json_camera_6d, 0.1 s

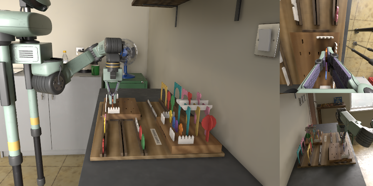R -125 30 1053, -4 97 25, -99 -1 -12, 3. Base. Camera 386, 3 -97 -25
{"arm": {"position": [-0.125, 0.030, 1.053], "rotation": [0.115, 0.251, -0.961, -0.993, -0.006, -0.121], "gripper": 0.003}, "base": [0.000, 0.000, 0.000]}

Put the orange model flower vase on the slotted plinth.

{"arm": {"position": [-0.126, 0.035, 1.054], "rotation": [0.116, 0.250, -0.961, -0.993, -0.005, -0.121], "gripper": 0.000}, "base": [0.000, 0.000, 0.000]}
